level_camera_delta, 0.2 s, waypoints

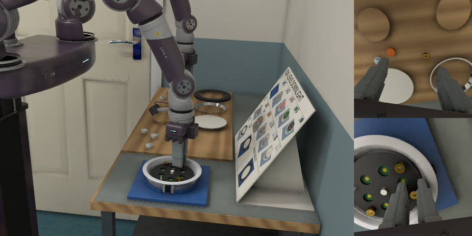R 25 503 979, 1 100 0, 39 -1 92, 17. L 40 413 1446, 0 100 -1, 45 1 89, 72. Base. Camera 553, 1 36 93, 100 -4 0

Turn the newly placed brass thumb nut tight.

R500500498500476500511 L500500500500500500500 B500500500
